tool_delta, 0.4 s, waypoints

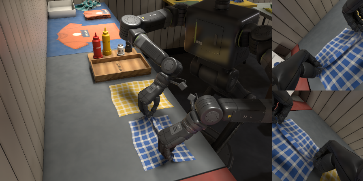R 54 644 745, -2 100 -2, -88 -3 -47, 0, tips 16 35 124, 20 49 125, 3 46 125, -12 47 121, -28 49 109. L 112 645 550, -2 100 0, 100 2 9, 0, tips 16 -39 125, 21 -52 126, 4 -48 126, -13 -47 122, -28 -49 109. Base. Camera 688, 0 57 82, 100 0 0

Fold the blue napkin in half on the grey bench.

R500498483500500499501t501511497i500491496m501496498r500500500l500500500 L500502481501500501500t501482493i499511496m500505497r500499500l500500500 B500500500
